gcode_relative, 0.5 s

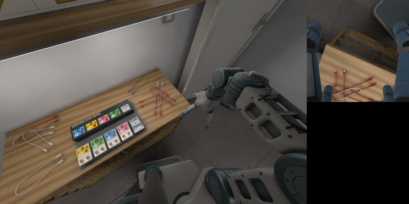R 249 413 177, 0 0 -100, -100 -1 0, 160, tips 0 -93 158, 93 0 158, 0 93 158, -93 0 158. Base. Head 78 60. Camera -45 229 699, 10 49 -87, 98 -21 0

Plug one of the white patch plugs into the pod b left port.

G91 G1 X-0.8 Y0.4 Z-0.2
M100 (base) -136.2 -7.6 6.6
